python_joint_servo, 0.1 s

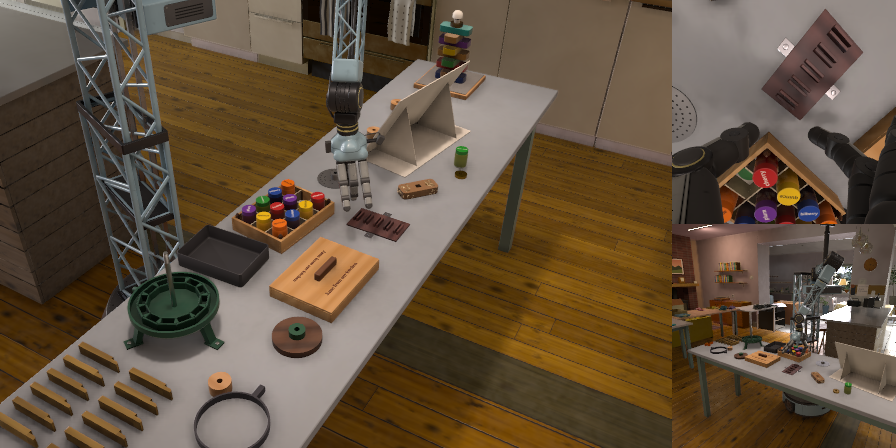R joints 31 77 -30 107 105 28 -23, 361 -481 110, 4 -7 -100, -50 -86 5, 57, tips 0 -41 176, 30 122 160, 0 39 178, -30 121 160. Torso joints 860. Base. Camera -703 -1763 1194, 50 63 -59, 79 -61 1
arm.servo_j([0.541, 1.351, -0.516, 1.875, 1.836, 0.482, -0.400])
arm.gripper.move(0.057)
arm.move_thumb(0.000, -0.041, 0.176)
arm.move_index(0.030, 0.122, 0.160)
arm.move_middle(0.000, 0.039, 0.178)
arm.move_ring(-0.030, 0.121, 0.160)
torso.move(0.860)
base.move(0.000, 0.000, 0.000)

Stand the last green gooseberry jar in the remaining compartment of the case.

arm.servo_j([0.527, 1.348, -0.481, 1.771, 1.763, 0.433, -0.269])
arm.gripper.move(0.058)
arm.move_thumb(0.000, -0.042, 0.176)
arm.move_index(0.030, 0.126, 0.156)
arm.move_middle(0.000, 0.040, 0.178)
arm.move_ring(-0.030, 0.125, 0.156)
